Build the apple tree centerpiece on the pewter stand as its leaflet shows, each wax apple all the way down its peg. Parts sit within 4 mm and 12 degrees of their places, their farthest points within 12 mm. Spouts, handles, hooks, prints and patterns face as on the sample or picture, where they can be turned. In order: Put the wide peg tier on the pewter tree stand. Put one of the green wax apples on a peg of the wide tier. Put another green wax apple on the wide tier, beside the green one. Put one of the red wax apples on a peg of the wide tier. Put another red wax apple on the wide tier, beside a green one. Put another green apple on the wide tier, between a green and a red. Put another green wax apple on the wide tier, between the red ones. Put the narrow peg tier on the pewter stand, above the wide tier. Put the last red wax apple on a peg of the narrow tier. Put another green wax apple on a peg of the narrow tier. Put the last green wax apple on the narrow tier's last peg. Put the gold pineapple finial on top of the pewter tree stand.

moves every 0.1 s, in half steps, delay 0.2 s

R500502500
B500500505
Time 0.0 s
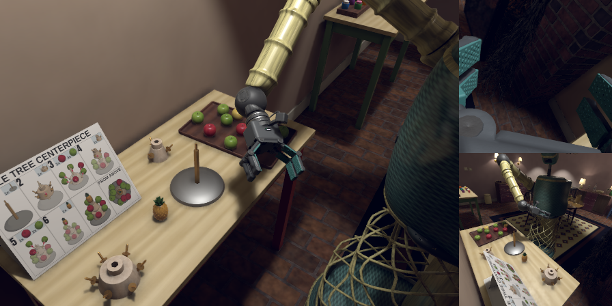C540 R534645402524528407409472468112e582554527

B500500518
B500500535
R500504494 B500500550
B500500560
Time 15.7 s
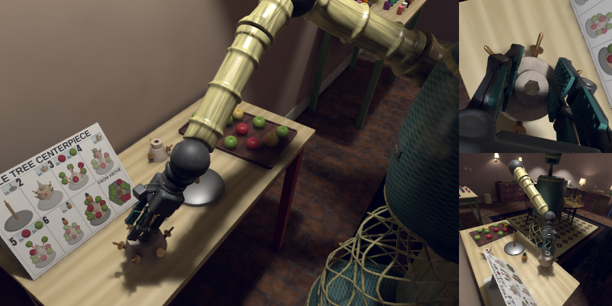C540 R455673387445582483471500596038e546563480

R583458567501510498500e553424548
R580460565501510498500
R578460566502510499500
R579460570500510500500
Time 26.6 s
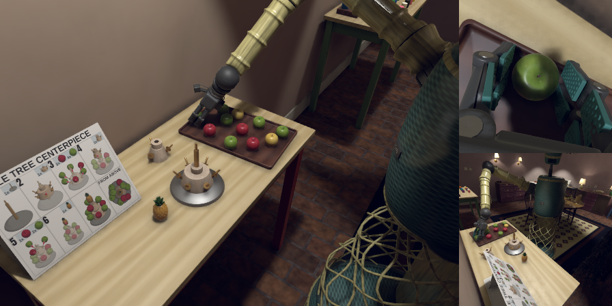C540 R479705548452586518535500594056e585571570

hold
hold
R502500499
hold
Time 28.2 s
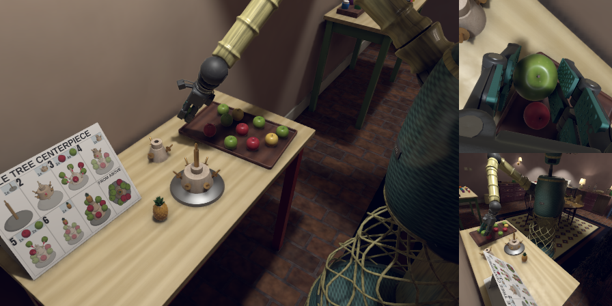C540 R471680517460587530528481594044e575550544

R493490392518494489500
R493492390518494489500
R495494389518494489500
R495496391518492489500
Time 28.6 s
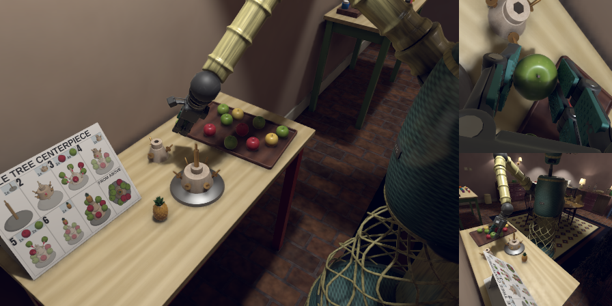C540 R469677493465585539521466592044e564547522

R499498390516492489500
R500502392516494491500
R503506391518494491500
R508512392518492489500
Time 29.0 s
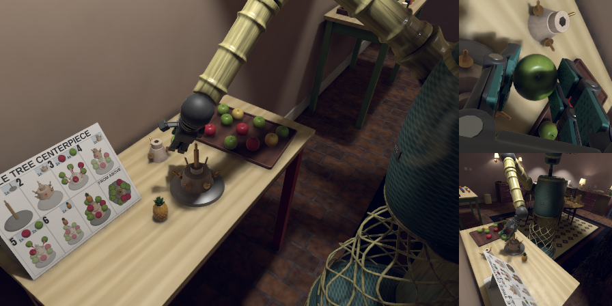C540 R468676468470582548513453588044e556549500

R512518393516492489500
R516530398512494492500
R517540417509496495500
R512548453
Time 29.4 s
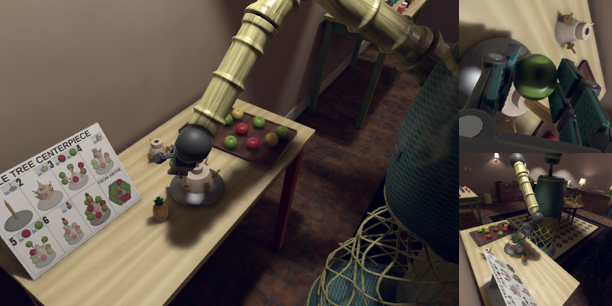C540 R470679445474578557504442581044e550554478

R506540484502500499500e488528493
R502522499
hold
hold
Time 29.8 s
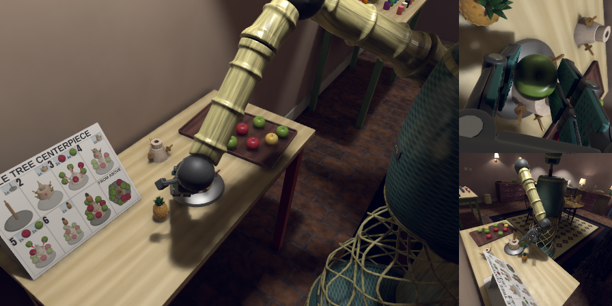C540 R472688435475576559502439579044e546563468

hold
R504510505
R507520511
R509522512
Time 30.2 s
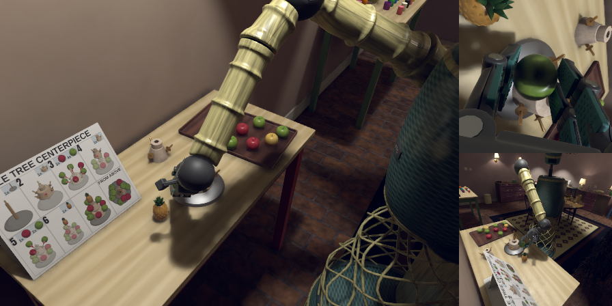C540 R472688435475576559502439579044e546563468

R508522514
R508522514
R509522516
R509522516
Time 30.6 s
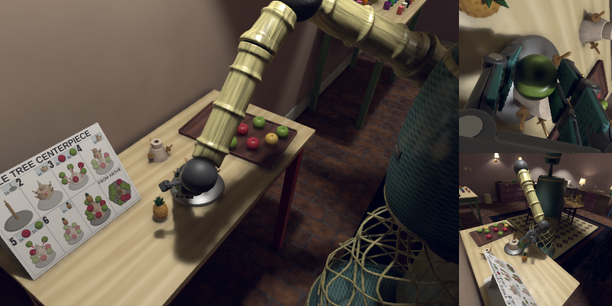C540 R474692438474576559502439579044e545564469

R508522514
R505514511
R505514509499500498500
hold
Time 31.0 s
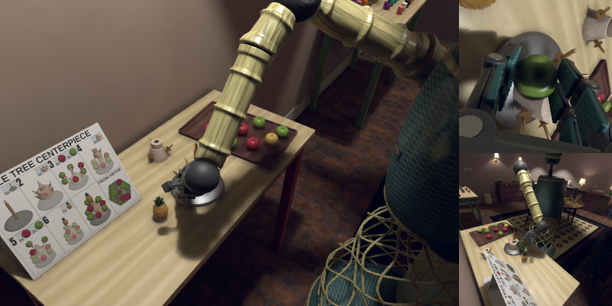C540 R475695440474576559502439579044e545565470

hold
R506522513
R507528517
hold
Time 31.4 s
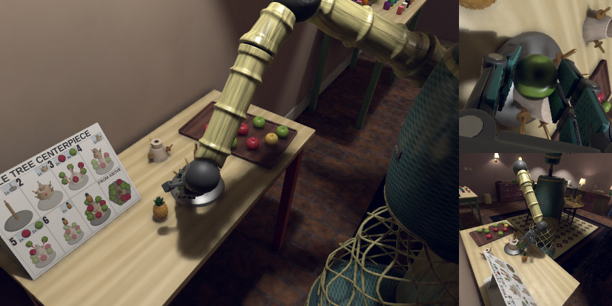C540 R475695440474576559502439580044e545565470

hold
R505520511
R502510506
R502508506
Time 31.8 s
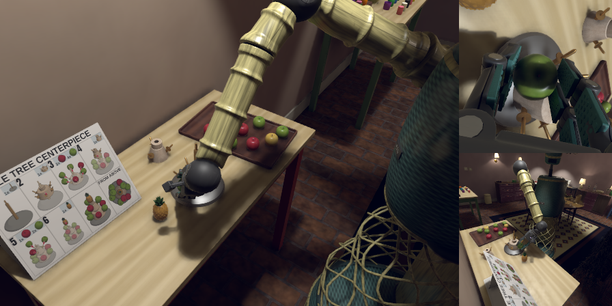C540 R475695440473576559502440580044e545565471

hold
hold
R505516511
R507524517
R510534520
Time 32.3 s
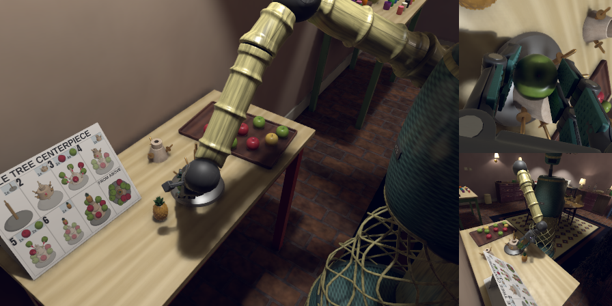C540 R475695440474577559502440580044e545565471

R510540522
R510542522
R510538520
R506524513
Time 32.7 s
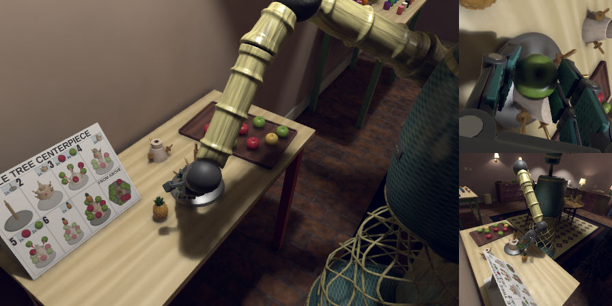C540 R475695440472576559502439580044e545565471

R504510507
R504508505
hold
hold
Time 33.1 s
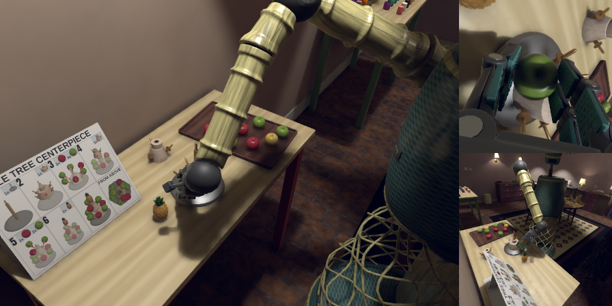C540 R475695440473576559502439579044e545565470

R500502500500500500500
hold
hold
hold
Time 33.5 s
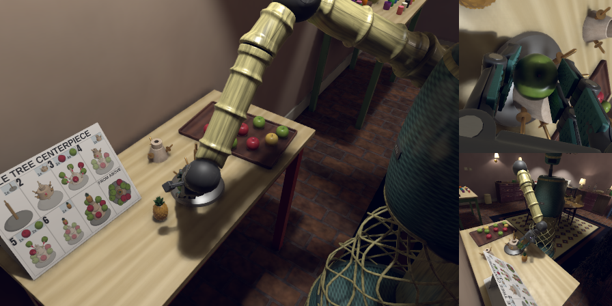C540 R475695440473576559502439579044e545565471

R501502502500500500512
hold
hold
hold
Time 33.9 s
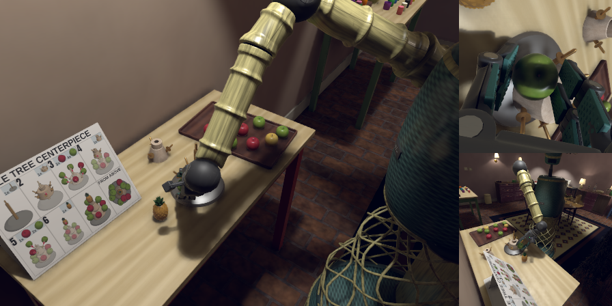C540 R475695440473576559502439580056e545565471

hold
R502502499499502498500
R505496496
R508480485
R525466485
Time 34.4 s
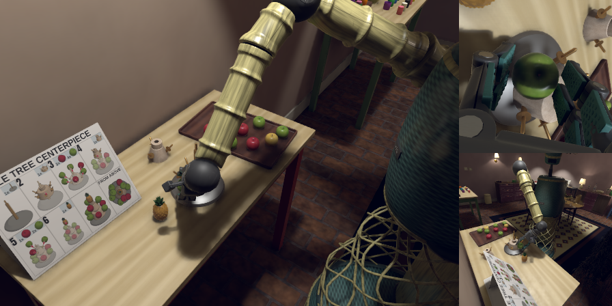C540 R475695440475577559502440580056e545565471

R558460499499502502500
R582462519493506506500
R592470535489508507500
R592480547488510508500
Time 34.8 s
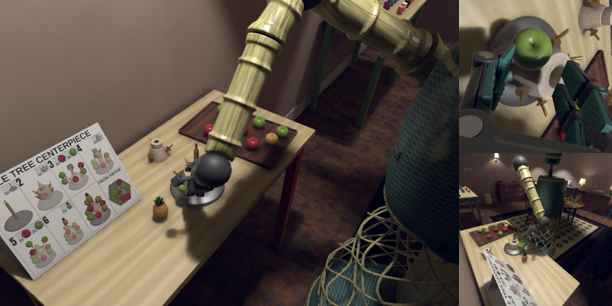C540 R484687439474577558504441580056e548558472

R587488559486512510500
R581494569484514511500
R574496579484514511500
R564498584486514510500
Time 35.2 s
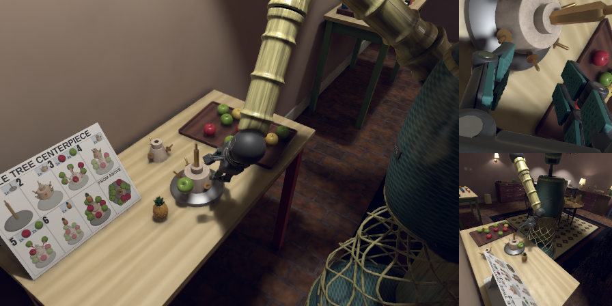C540 R504682450472580552514450585056e557544483

R557502588486514510500
R552506591484512511500
R547506595484512511500
R545506596486512510500
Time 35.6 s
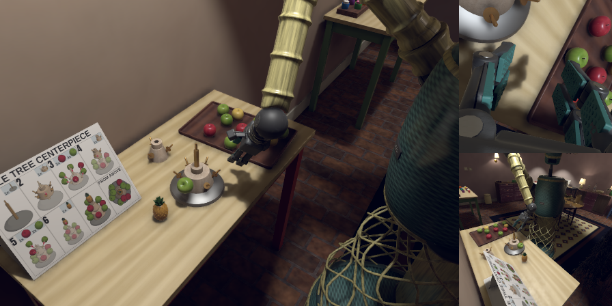C540 R517682469469583546527461588056e566536500

R542508594486512510500e555486595
R540508595487512512500e561494601
R540508595487514512500e566502613
R541508597486514510500e574508619
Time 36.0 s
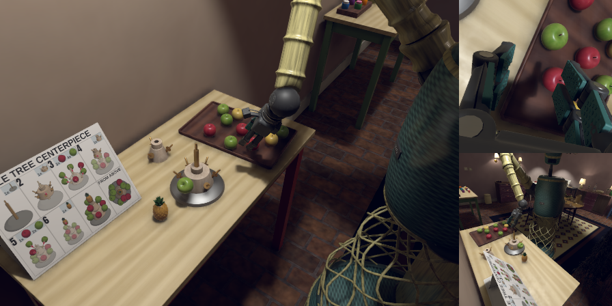C540 R527683490466586539537474589056e576533522

R541508597486512510500e585512620
R539508595487512512500e595518619
R539508595487512512500e606524616
R539512595488510509500e612528606
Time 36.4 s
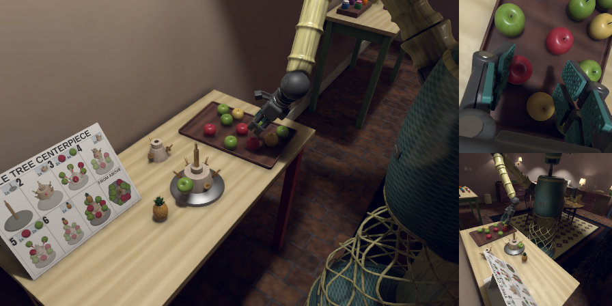C540 R536684511462586533547488587056e592536548

R536518594490508509500e606532593
R529528581493506506500e584534572
R513540555499504502500e537536546
R502540529
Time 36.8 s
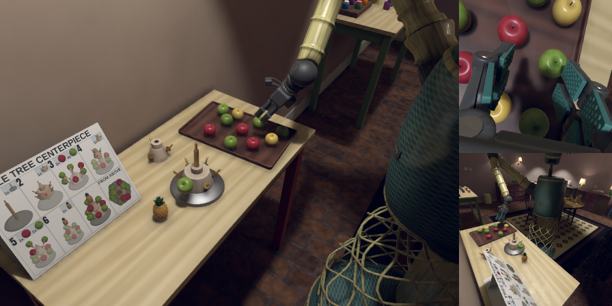C540 R545687532457586528554500584056e615544573

R499524511
hold
hold
R499500498
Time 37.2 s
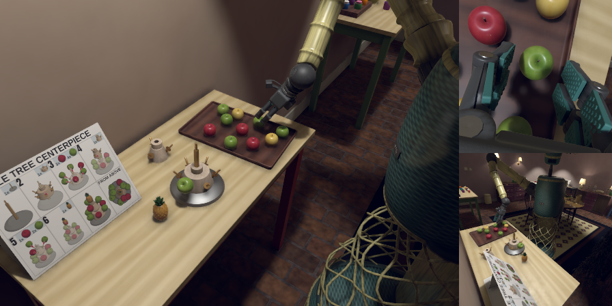C540 R546694539457586528555500584056e619551580

R497502497
hold
R494514502
R489530507
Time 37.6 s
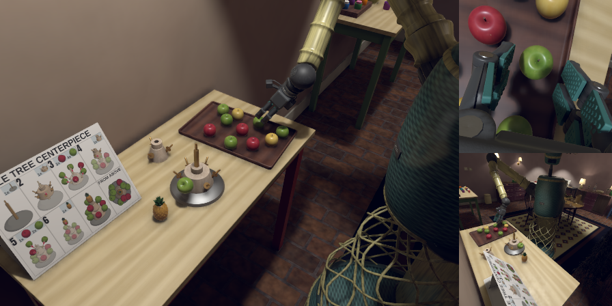C540 R546693538457586528555500584056e619551580

R484540511
R481544514498502501500
R484538511
R488530508500500500500
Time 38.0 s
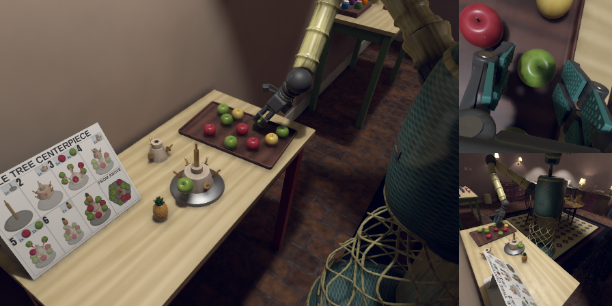C540 R543700540458586528555500583056e616556581

R492518502
hold
hold
hold
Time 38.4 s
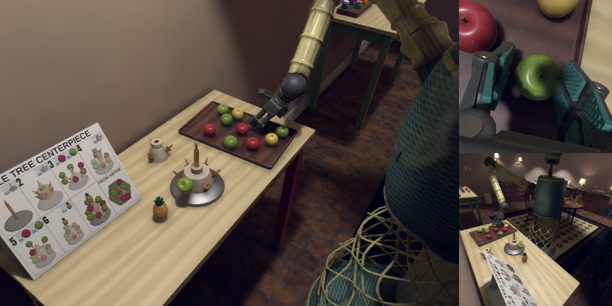C540 R541705542458586528556500583056e612561583

hold
R498502501500500500480
hold
hold
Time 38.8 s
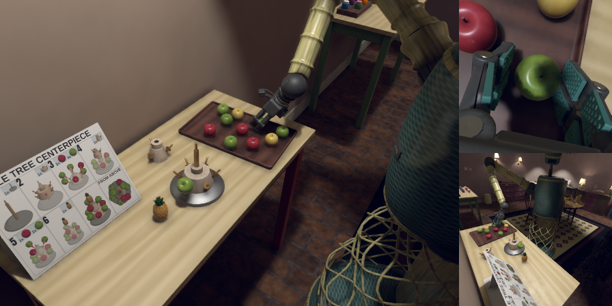C540 R541705542458586528555500583056e612561583

hold
hold
R501500498
R501490498
R500468500
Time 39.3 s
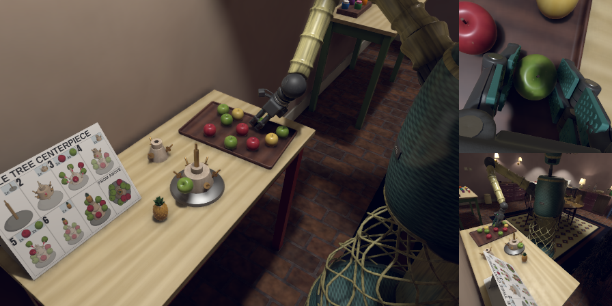C540 R541705542458586528556500583044e612561583

R494446493e519438472
R481428476501498498500e506416446
R464424458500496494500
R450434445501496487500
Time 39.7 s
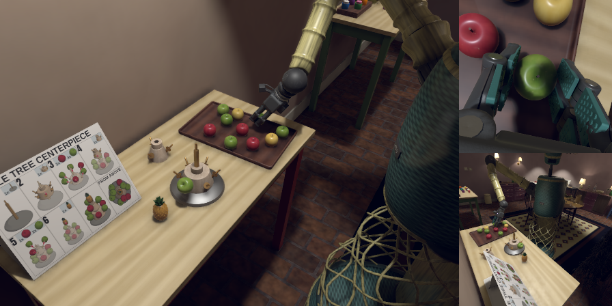C540 R540698542457586528556501583044e615555580

R439446438500494484500
R434458433499492482500
R431466430499490482500
R428474426497490482500e445476420
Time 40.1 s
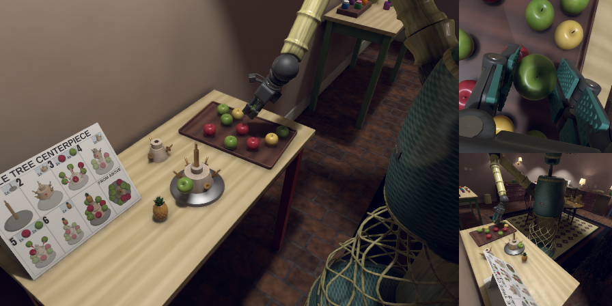C540 R530683531464589527552496585044e607536561

R427482424497490480500e448500448
R429486424497492480500e449516466
R429488424497492482500
R427490424497490482500
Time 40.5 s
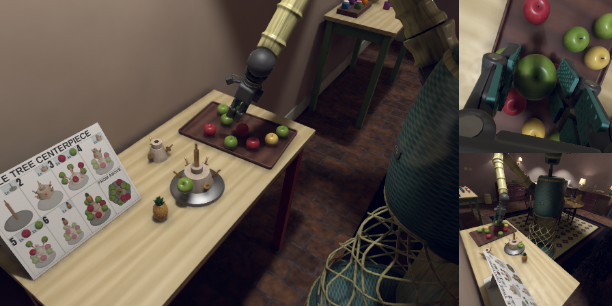C540 R514677515475594523545490589044e593530542

R427494424499490482500
R427496424499490482500
R427496424497492482500
R427498424497492482500
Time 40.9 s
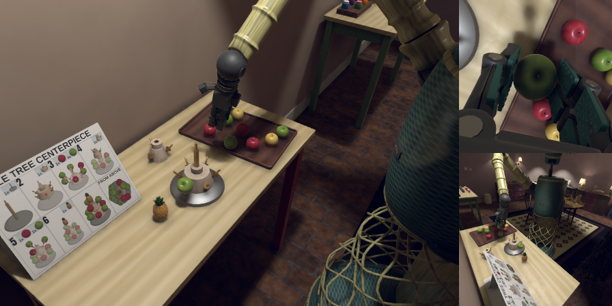C540 R498674498488597520537485592044e579538535

R426500425497490482500
R426506425500490484500
R427510424500492484500
R429518424500492484500
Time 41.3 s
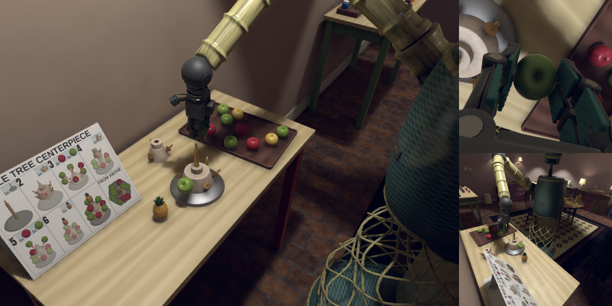C540 R481673481501598518528482594044e564550526

R430526426498492484500
R433540431499492488500
R445548443500494492500
R469552463
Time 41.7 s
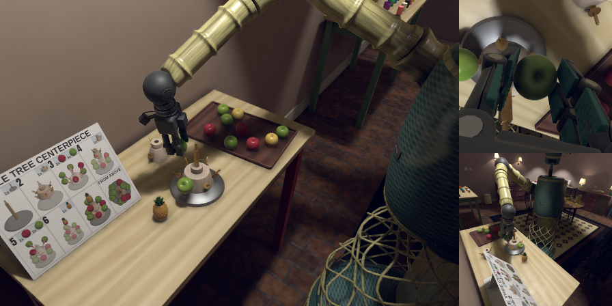C540 R465676465513598517519480596044e549566510

R489544482
R499524496
hold
hold
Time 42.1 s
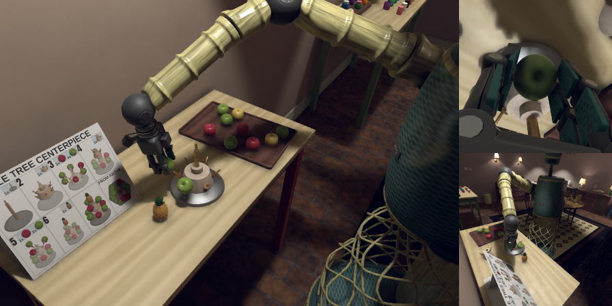C540 R458687455517597518516479597044e541579500

hold
R500502500
hold
R501502502
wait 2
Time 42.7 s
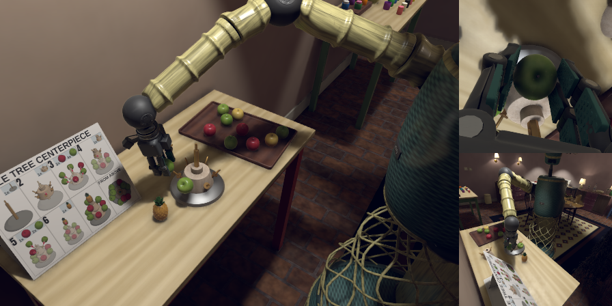C540 R457687456516597518516480597044e541579500

hold
R507508502499500498500
R516516504
R518522505
R518522503
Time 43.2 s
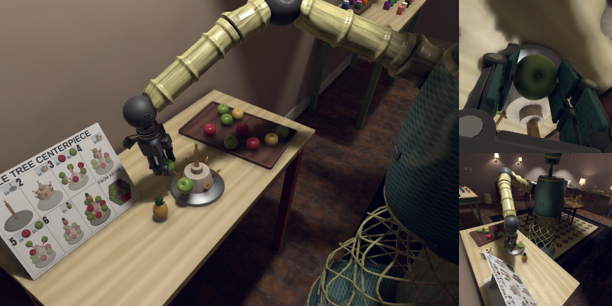C540 R458688456517597518516480597044e541579501

R519522501
R521524500
R519524503
R519522501
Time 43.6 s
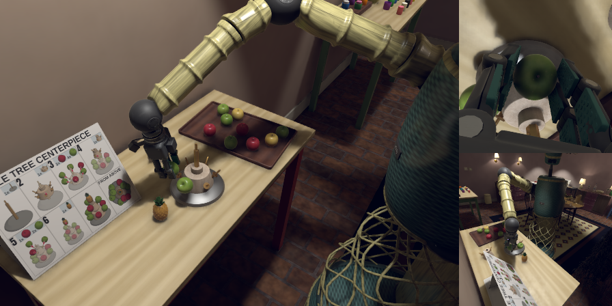C540 R462692457517597517516480597044e542579503

R515518502
hold
hold
R519528501501500496500
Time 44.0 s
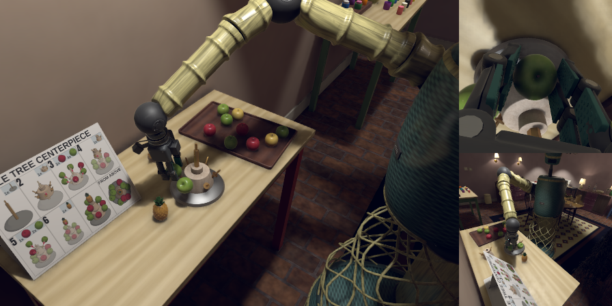C540 R463694457515597517517481597044e542578504

R523536500e497506497
R523538500e498508499
Re498508499
hold
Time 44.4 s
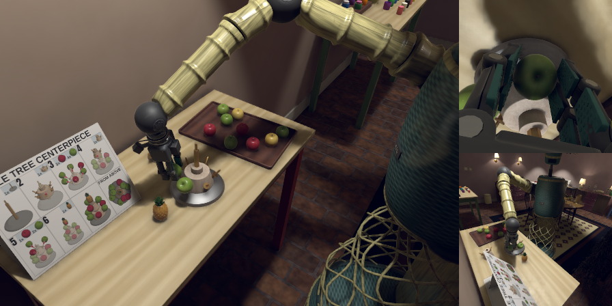C540 R463694457515597517517481597044e542578504

R522536498
R516526498
R510514497
R510512497
hold
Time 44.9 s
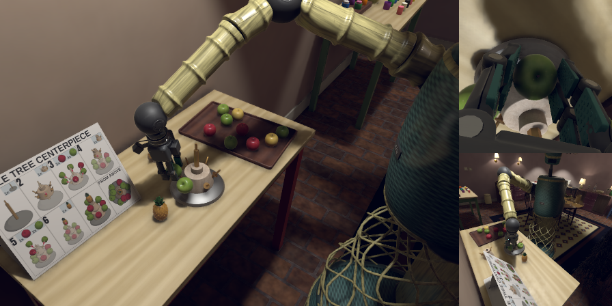C540 R463694457516597517517481597044e542578503

hold
R514522498
R520532499
R525540499
R529548500
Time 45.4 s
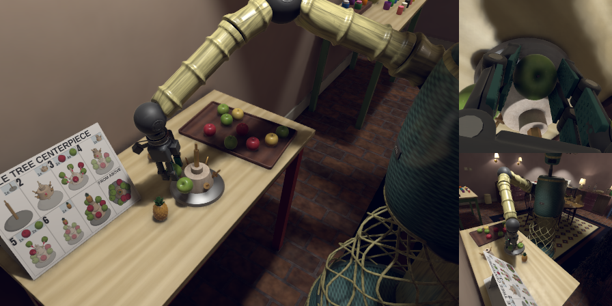C540 R463694457516597517517480597044e542578503

R531550500
hold
R529550500
R529548500
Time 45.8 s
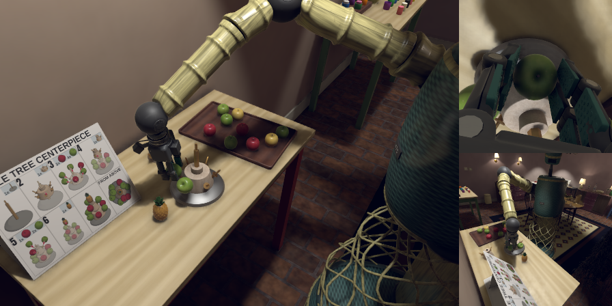C540 R463694457514598517517481597044e542578504

R518532499
R510516499
R510512497
R510510497
hold
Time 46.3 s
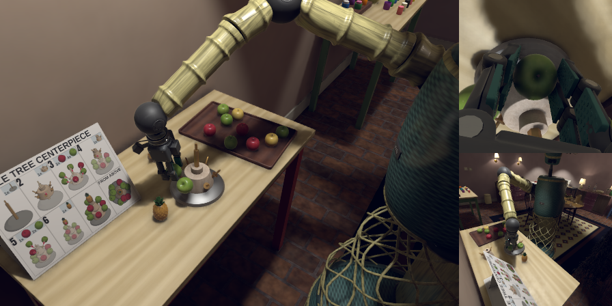C540 R463694457516597517517481597044e542579504

hold
R514518498
R518528499
R523536500
R527544499
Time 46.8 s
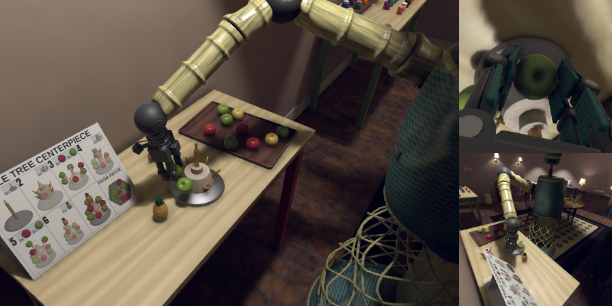C540 R463694457515597517517480597044e542578503

R531552500
R534558501
R535560501
hold
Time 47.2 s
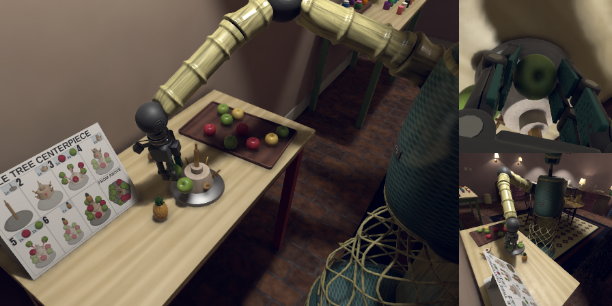C540 R463694457514598517517481597044e542578504

R498504501500500500500
hold
R501504502
hold
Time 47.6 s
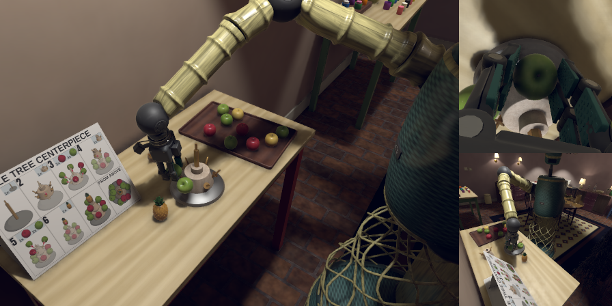C540 R463694457514598518517480597044e543578504

hold
R502502499500500500512
hold
R500502500
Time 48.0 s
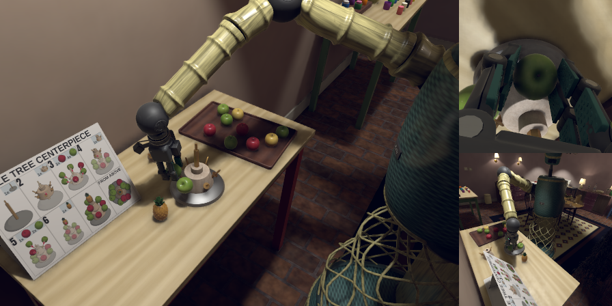C540 R463694457514598517517481597044e543578504

hold
hold
R499500498
R498494499
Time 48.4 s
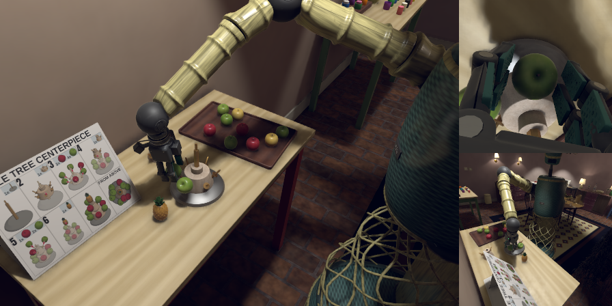C540 R463694457514598517517481597056e543578504

R494478500
R494462502
R504444524501500502500
R519434547500502506500
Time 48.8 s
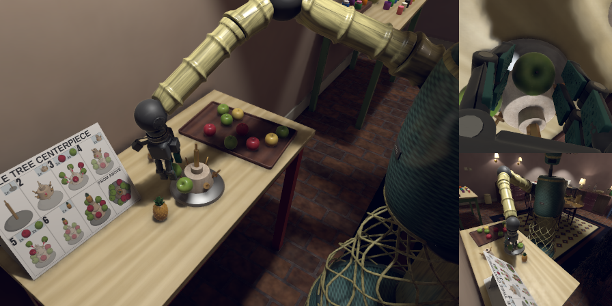C540 R462690457514598517517481597056e543577504

R534436563497502511500
R546448570498502515500
R558466569498504515500
R572482565498504515500e571428570
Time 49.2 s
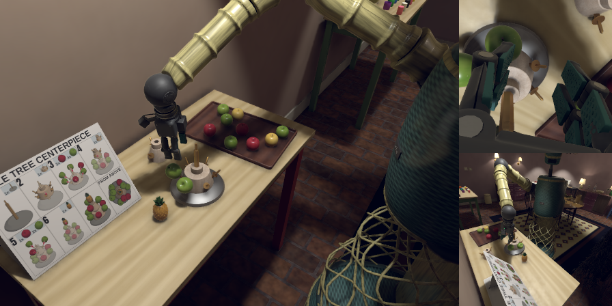C540 R467677468507598516519483597056e550565514

R580496559498504515500
R585504553498504515500
R588512548498504515500
R587516547498504515500
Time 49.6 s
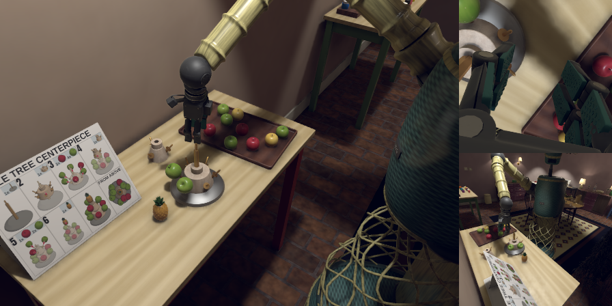C540 R484673482495599515524487596056e565550529

R588522542498504515500
R590524540498504515500
R592526539498504515500
R590526540498504515500
